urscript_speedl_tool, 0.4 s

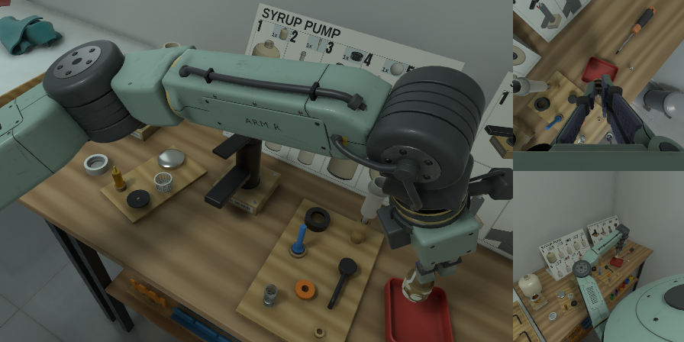R 237 394 225, 42 91 7, 17 -1 -99, 9. Camera 589, 4 73 68, 100 -5 0

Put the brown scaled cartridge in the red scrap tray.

speedl(in_tool([0.008, 0.009, 0.161, -0.03, 0.01, 0.10]), a=5)
rq_move(255)
